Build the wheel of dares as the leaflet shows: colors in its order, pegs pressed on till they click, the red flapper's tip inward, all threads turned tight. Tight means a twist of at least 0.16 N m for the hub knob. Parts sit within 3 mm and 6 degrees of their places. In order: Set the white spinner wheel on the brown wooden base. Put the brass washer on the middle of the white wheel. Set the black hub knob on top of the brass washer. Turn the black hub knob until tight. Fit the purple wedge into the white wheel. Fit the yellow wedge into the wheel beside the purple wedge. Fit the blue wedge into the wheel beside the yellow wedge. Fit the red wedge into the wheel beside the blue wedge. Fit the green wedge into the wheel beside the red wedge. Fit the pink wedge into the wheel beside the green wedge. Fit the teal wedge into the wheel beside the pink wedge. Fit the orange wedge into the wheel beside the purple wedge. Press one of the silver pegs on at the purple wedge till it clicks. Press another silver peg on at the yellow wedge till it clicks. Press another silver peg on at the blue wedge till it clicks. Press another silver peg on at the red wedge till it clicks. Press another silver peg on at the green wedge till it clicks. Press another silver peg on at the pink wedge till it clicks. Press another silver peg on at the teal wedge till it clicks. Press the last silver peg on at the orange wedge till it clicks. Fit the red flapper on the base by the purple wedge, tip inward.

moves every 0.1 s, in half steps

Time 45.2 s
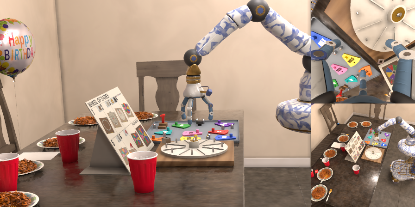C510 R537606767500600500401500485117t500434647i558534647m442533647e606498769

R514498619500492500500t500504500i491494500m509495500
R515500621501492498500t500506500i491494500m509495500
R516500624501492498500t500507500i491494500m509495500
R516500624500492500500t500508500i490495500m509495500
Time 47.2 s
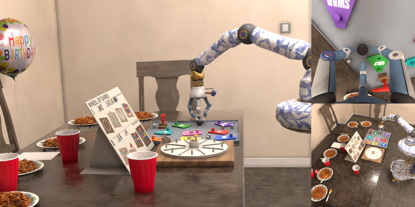C510 R553624875501600500408501461048t500468646i527516646m473516647e607524827

hold
hold
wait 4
R499500497
hold
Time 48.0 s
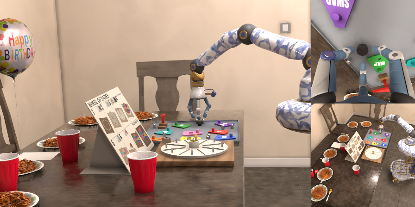C510 R553625875500600500408500461048t500468646i528516647m472516647e607524827

hold
hold
R504510502
R505518503
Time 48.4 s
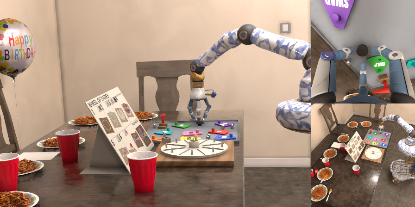C510 R553626875500600500408500461048t500468646i528516647m472516647e607524827

R504520502
R502520501i499500500
R500518500
R500516500
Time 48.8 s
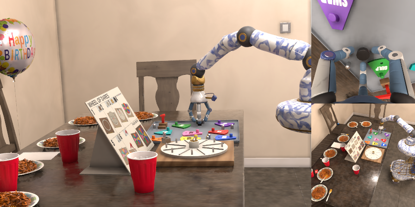C510 R553631875501600500408501461048t500468646i527516647m472516647e606527828

R500512500
R500508500
hold
Rt500501500
Rt500502500i497498500m503499500
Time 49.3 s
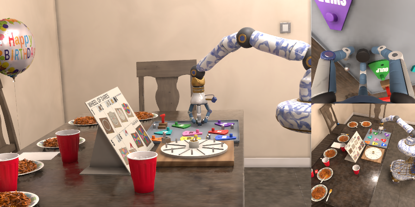C510 R553632875501600500408501461047t500468646i527516647m472516647e606528828

Rt500507501i493495500m507496500
Rt500511501i490494500m511494500
Rt500510500i495497500m506496500
Ri495497500m505497500
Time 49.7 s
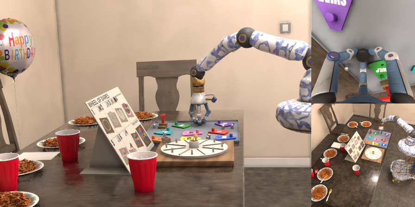C510 R553632875500600500408500461032t500476648i521512647m479512647e606528828

Rt500512494i485491492m515491492
Rt500521488i472484482m527484482
Rt500524487i470482479m530482479
Rt500523488i472483481m528484481
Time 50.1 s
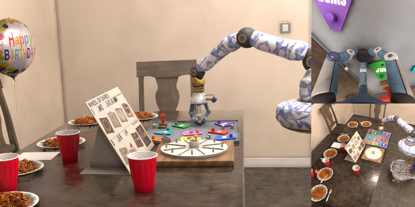C510 R553632875500600500408500461028t500478646i519511647m481511646e606528828

Rt500526486i468481477m531482478
Ri467481476m532481477
Rt500527485
R500494500
R500490500
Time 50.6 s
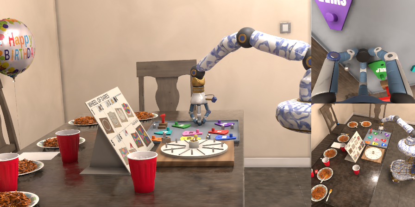C510 R553632875500600500408500461028t500478646i519511646m481512646e606528828

R501484498
R501478498
R500458496
R498440486499496502500
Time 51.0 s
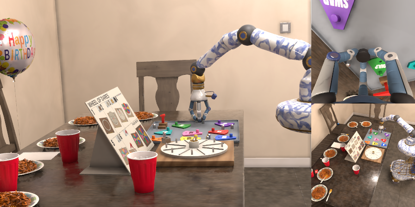C510 R553626874500600500408500461028t500478646i519511646m481512646e607524827

R495428458500486500500e507440466
R492424430500476500500
R488428406498462499500i468480475m532481476
R488438393498448499500
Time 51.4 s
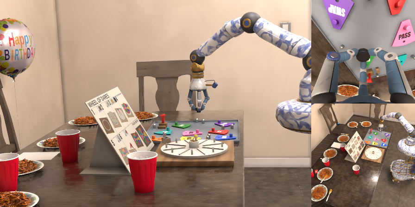C510 R551611861499600500416499446028t500478646i518512646m481512646e610509819

R486464381501438498500
R483486373501434498500
R483498369498428499500i467479474m533480475
R484500372498424499500
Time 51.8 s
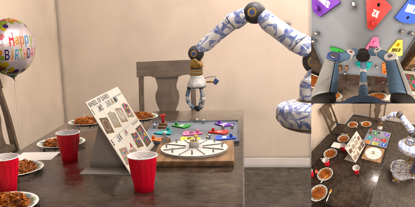C510 R548606835500600500451500413027t500478646i518511646m481512646e611500808

R484498372498420499500
R484498372498418499500
R484500372500418500500
R485500374500418500500
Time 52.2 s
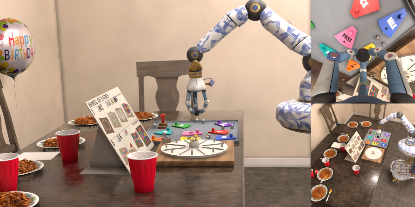C510 R544606808500600500510500400027t500478646i518511646m481511646e610497800

R483500373498418499500
R483498373498420499500
R484498372500424500500
R486500372499426502500
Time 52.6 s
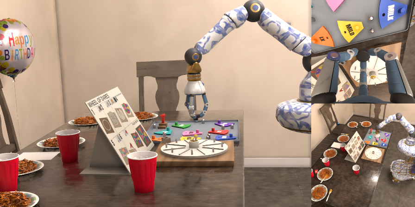C510 R540606780500600500564500423027t500478646i518511646m481511646e606499793

R484500372497430501500
R484500376498438499500
R484500378500446500500
R486504383499456502500
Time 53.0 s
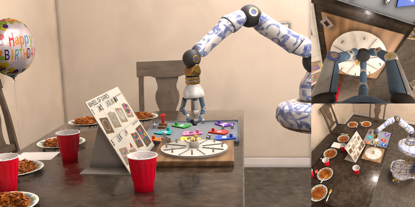C510 R536606753501600500592499461027t500478646i518511646m481511646e600505783

R488508402499470502500
R490514421499482502500
R494522447
R497528468
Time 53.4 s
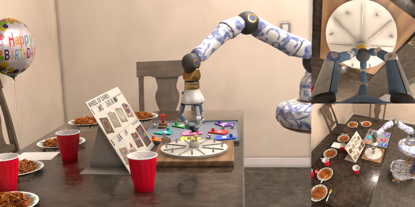C510 R533610736500600500597500476027t500478646i518511646m481511646e596511773

R498518486
hold
hold
hold
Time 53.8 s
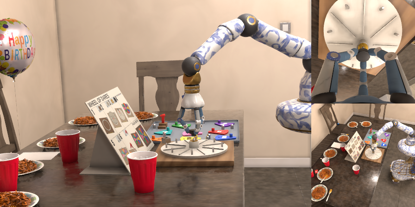C510 R533612734500600500597500476027t500478646i518511646m481511646e595513772

hold
R501504503
R500510504
R498512504
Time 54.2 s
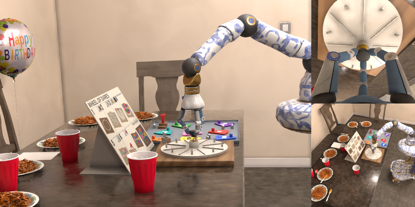C510 R533613735500600500597500476027t500478646i518511646m481511646e595513772

R499510502
R500510500
R502510501
R500510500
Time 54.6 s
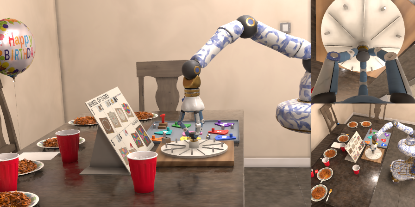C510 R533616735500600500597500476027t500478646i518511646m481511646e594514772

R500508500
R500508500
R500508500501500498500t500528484i467478474
hold
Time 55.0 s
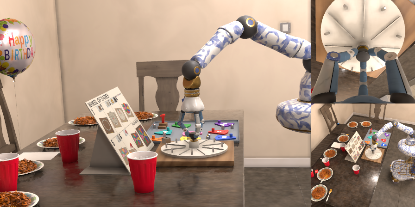C510 R533616735500600500597500476027t500478646i518511646m481511646e594515772

hold
R502504501i467478473m534479474
R500500500
R497500501t500529484
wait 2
R496500498
R499500497
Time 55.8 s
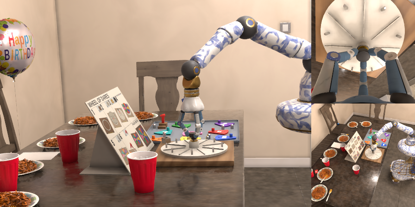C510 R533616735501600500597499476027t500478646i519511646m481512646e594515772

hold
R501500498
hold
R503502497
hold
R504500500
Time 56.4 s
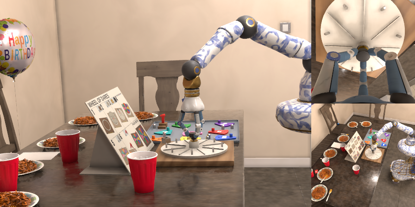C510 R533616735500600500597500475027t500478646i519511646m482511646e594515772

R504500502
R504502502
R503502503
hold
R502500505
R500500504
hold
R498502504
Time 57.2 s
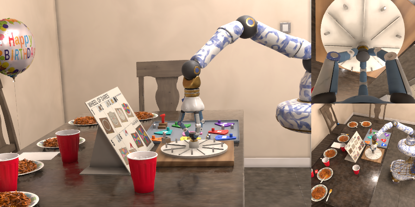C510 R533616735500600500597500476027t500478646i518511646m481511646e594515772

R497502503
hold
R497500501
R499500502
R502502501
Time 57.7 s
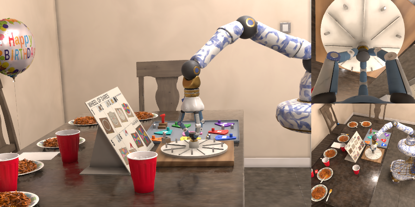C510 R533616735500600500597500476027t500478646i518511646m481511646e594515772

hold
hold
R499504502
R499508502
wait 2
R500504500
R500500500
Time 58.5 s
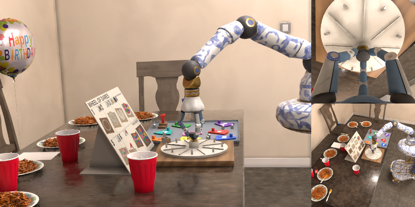C510 R533616735500600500597500476027t500478646i519511646m481511646e594515772

R497500501
R495500502
R494500499
R495500497
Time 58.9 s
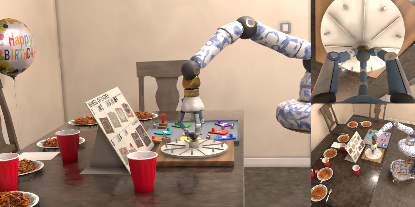C510 R533616735501600500597499476027t500478646i519511646m482512646e594515772

R497500497
R498500495t500528484i467477473m532478474
R500500496
R503500495
R503500497
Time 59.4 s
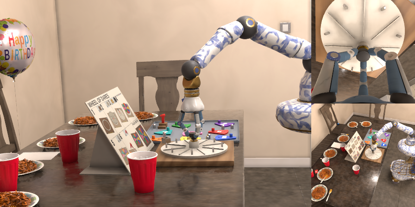C510 R533616735500600501597500475027t500478646i519511646m482511646e594515772

R505500498i465477472m533479474
R506500501t500530483m533479474
hold
R505502503
R505502504
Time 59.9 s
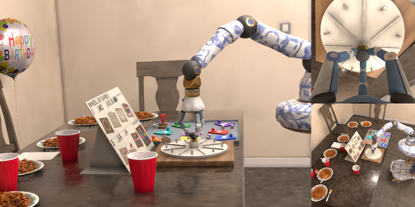C510 R533616735500600500597500476027t500477646i519510646m481510646e594514772

R504500506
R501500507
R499502506
R497500507
R496500505
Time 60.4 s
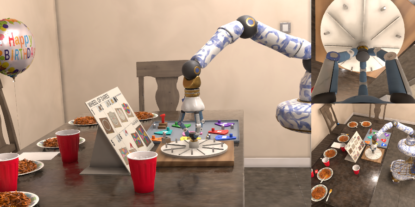C510 R533616735500600500597500476027t500477646i518510646m481511646e594515772

R494500504
R494500504
R495500502
R497500501
R500500500
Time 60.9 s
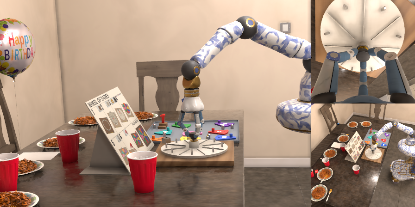C510 R533616735501600500597499476027t500478646i518511646m481511646e594515772

hold
hold
R499504502
R499508502
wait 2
R499504502
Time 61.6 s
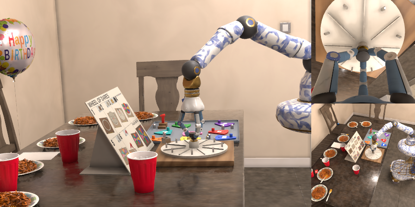C510 R533616735500600500597500476027t500478646i518511646m481511646e594515772

R500502500500504500500
R500502500500522500500
R500502500500544500500
R500502500500572500500
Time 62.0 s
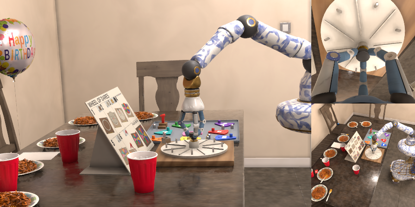C510 R533616735500600500589500454027t500478646i519510646m482511646e595514771

R499502502500594500500
R499502502500604500500
R499502502500606500500
R500502500501606498500
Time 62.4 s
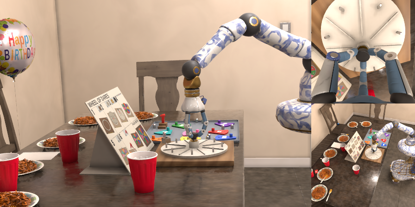C510 R533616735500600500542500409027t500478646i519510646m482511646e596512766

R500502500501606498500m533478474e509496467
R501502503500606500500
R501502503500606500500
R501502503500604500500
